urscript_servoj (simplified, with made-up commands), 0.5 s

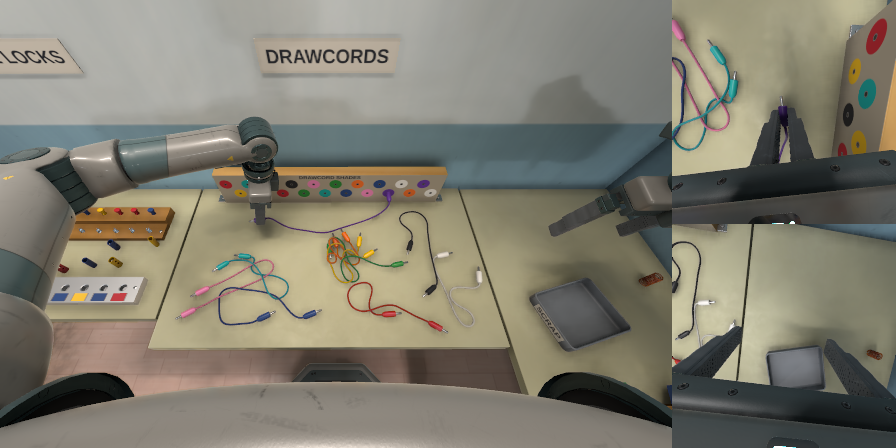R joints 79 95 -81 128 -97 77 -146, 422 -515 207, 21 0 -98, 0 -100 0, 128. L joints 70 35 -86 104 -110 98 -8, 558 208 56, -4 20 -98, 98 22 0, 12. Torso joints 802. Base. Head 0 56. Camera 126 -1 669, 56 0 -83, 0 -100 0
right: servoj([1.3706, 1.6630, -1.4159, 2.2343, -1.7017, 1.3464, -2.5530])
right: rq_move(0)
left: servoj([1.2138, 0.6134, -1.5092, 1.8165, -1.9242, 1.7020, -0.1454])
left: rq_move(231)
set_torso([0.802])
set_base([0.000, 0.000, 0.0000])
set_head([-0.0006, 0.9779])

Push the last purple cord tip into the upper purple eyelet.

right: servoj([1.3709, 1.6630, -1.4153, 2.2360, -1.7019, 1.3474, -2.5514])
left: servoj([1.3095, 0.3439, -1.5587, 1.8006, -1.9254, 1.7393, -0.4652])
left: rq_move(255)
set_base([0.000, 0.000, 0.0003])
